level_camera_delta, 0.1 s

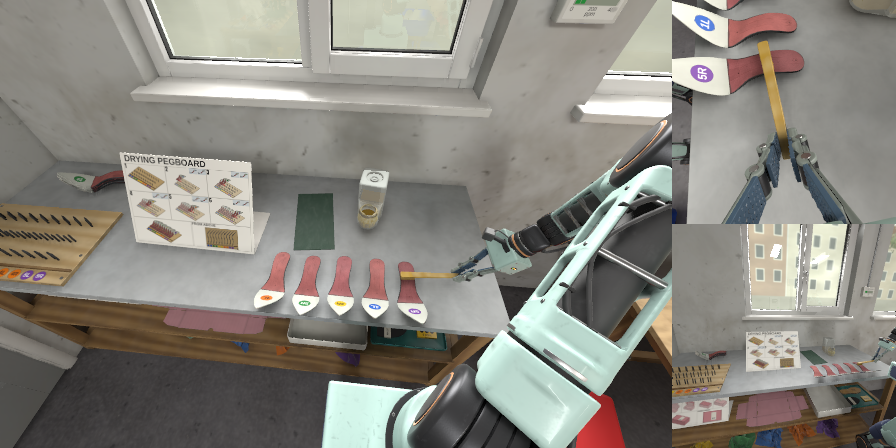R 366 708 423, -47 88 10, 2 -10 99, 13. Base. Head 6 49. Camera 759, 0 75 66, 100 0 0

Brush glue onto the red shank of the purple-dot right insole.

R500502489505499500496 B500500500 E499500
